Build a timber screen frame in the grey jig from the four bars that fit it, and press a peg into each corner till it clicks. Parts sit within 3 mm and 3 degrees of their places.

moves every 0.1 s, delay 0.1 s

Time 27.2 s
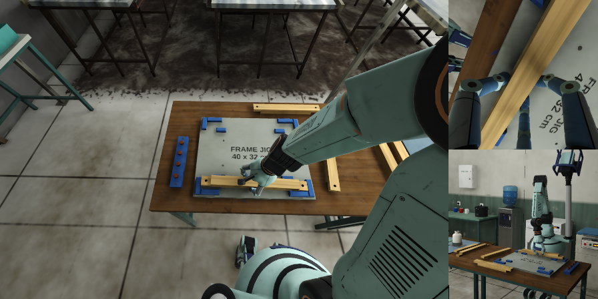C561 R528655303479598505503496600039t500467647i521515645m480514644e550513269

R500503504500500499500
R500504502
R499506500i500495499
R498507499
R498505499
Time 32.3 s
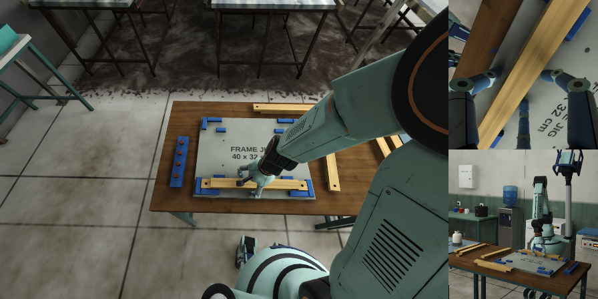C561 R528658303482598504499496600069t500452647i535520646m467521645e548515271

R506499499501502504500t500504499m497499501
R506499499501501504500t500505500m499497501
R506498499501501503500t500505500
R505498498501502503500t500503500i496498500m503497500
R504498498501502503500t500506499i492495498m509495498
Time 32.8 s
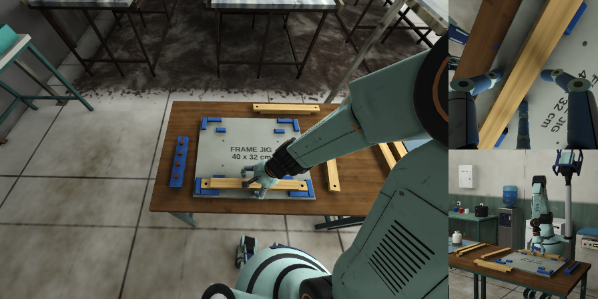C561 R530657302477597508502492600068t500456647i535520646m464521647e551514270

Rt500501500i501501500m500501500
R501499500500500501500m497502500
Ri505503501
Rt500512500i490494500m510494500
Rt500512500i490494500m510494500
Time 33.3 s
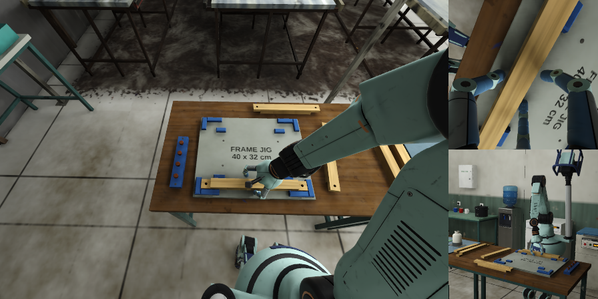C561 R531656302474596509504492600065t500459647i535520646m465521646e553513269

Rt500512500i490494500m510494500
Rt500501499i500500499m499500499
Rt500504498i498498498m502498499
Rt500507497i494495497m506496497
Rt500508497i493495497
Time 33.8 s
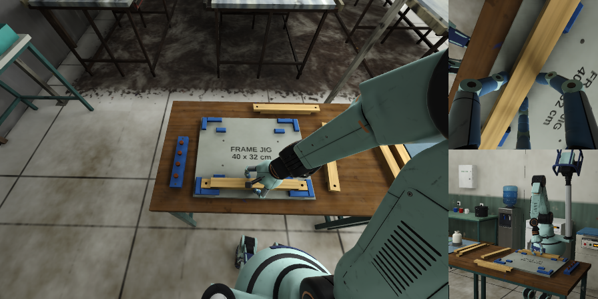C561 R531656302474596509504492600048t500466647i526516646m473516646e553513269

Rt500511497i492494497m508495497
Rt500511497m505495498
Rt500512497i495494499
Rt500511497i497494499m502495499
Rt500505499i499497500m501497500
R500499500t500500499i500500499m501500500
Rt500498500i502501500m498501500
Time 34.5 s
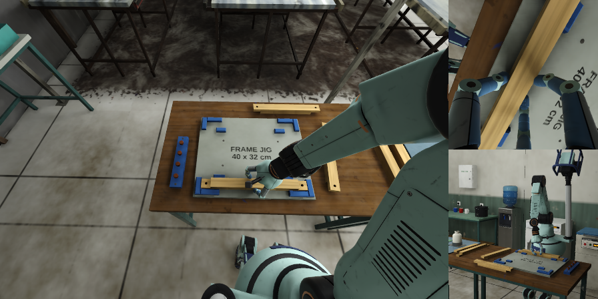C561 R531656302474596509504492600041t500466647i521515645m478515645e553513269

Rt500496500i504502500m496502500
Rt500495500i509504500m492504500
Ri510503501m491503501
Rt500499500
Rt500501500i504501501m496501501
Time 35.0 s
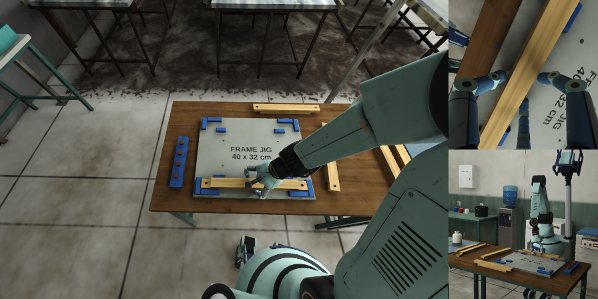C561 R531656302474596509504492600057t500460647i530518645m470518645e553513269

Rm498501501
R500495500t500496500i505503501m495503501
R500488501
R502477503500501500500m496502500
R507466508500503500500
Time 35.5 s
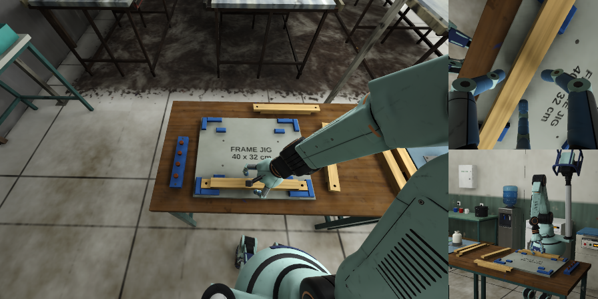C561 R531652302474596509504492600067t500458647i536521647m465521647e553512266

R518467515499506498500i501500500
R532480525497510497500
R541491531497513497500
R545498531497514497500
R547500527497514496500
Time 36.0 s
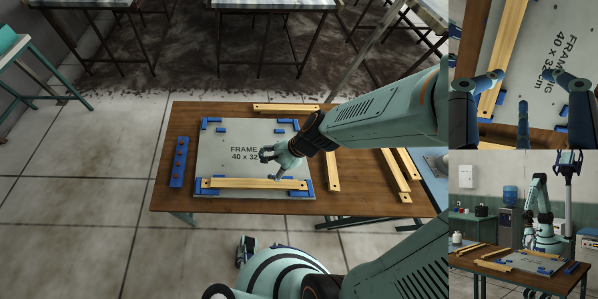C561 R546640313479597510520494598069t500457647i537521647m463522646e557508257

R549501523498514496500
R550501514499515496500
R553501502499516495500
R552500492499517495500
R551500487499518495500
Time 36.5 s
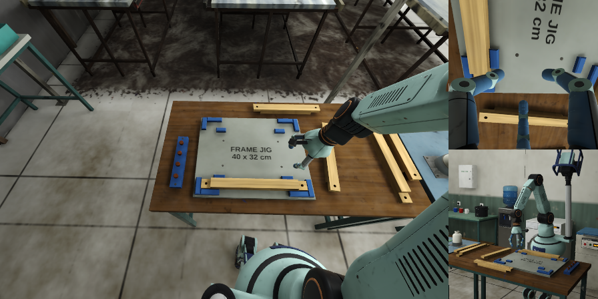C561 R574640320488599511546496589069t500457647i537521647m463522646e563511262

R551501490499518495500
R551501499499517495500
R551501507500517495500
R551501511500517496500
R552501513501517496500
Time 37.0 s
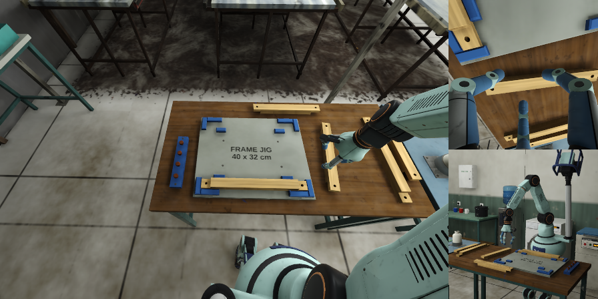C561 R602640319499599512572492569069t500457647i537521647m463522646e571512263

R552501513501517495500
R552501513501518495500
R552501513502517496500
R553501514503517496500
R553501514503517496500
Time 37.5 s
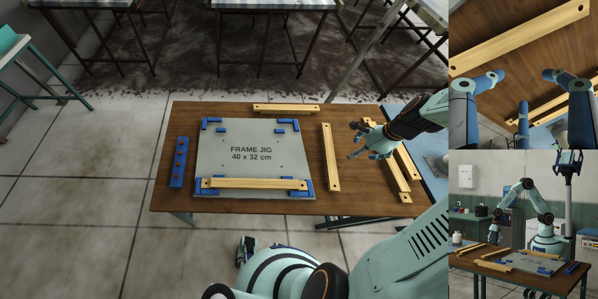C561 R631640326510599512589486543069t500457647i537521647m463522646e582519269

R552501513503517496500
R552501513504517495500
R552501514504517495500
R552502514504516496500
R547508513505515496500
